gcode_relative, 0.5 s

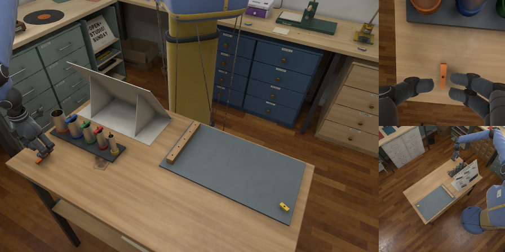R 509 -831 48, 0 0 -100, 67 74 0, 26, tips 0 -25 159, 15 23 160, -15 24 160. Base. Camera 1317 -474 853, -68 22 -70, 28 96 3

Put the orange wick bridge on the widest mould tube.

G91 G1 X-1.0 Y1.8 Z-24.0 A0.0 B0.0 C0.0 S26.6
